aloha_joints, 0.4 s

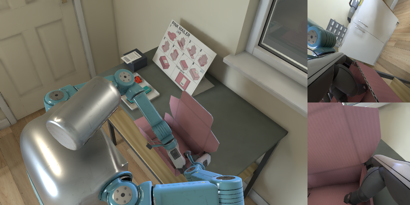R joints 105 36 -146 111 -23 -39 -156, 515 -114 49, 18 79 -58, 93 -33 -17, 75, tips 16 1 124, 21 91 125, 5 92 125. L joints 90 6 -112 93 62 -25 -1, 418 -131 34, 28 -12 -95, 16 98 -7, 23, tips 13 -23 124, 21 -60 127, 4 -60 124. Torso joints 284. Base. Camera -59 -551 1173, 41 54 -74, 79 -61 0
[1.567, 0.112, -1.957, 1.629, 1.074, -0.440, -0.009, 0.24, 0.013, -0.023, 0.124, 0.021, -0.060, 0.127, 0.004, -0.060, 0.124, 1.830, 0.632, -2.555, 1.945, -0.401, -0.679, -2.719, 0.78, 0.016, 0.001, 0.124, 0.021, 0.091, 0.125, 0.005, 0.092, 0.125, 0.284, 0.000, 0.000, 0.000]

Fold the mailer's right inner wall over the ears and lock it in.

[1.484, 0.142, -1.888, 1.657, 0.885, -0.489, 0.115, 0.07, 0.018, -0.051, 0.115, 0.020, -0.036, 0.117, 0.005, -0.053, 0.121, 1.806, 0.643, -2.543, 1.932, -0.438, -0.680, -2.709, 0.77, 0.013, 0.003, 0.124, 0.021, 0.092, 0.125, 0.005, 0.092, 0.125, 0.284, 0.000, 0.000, 0.000]
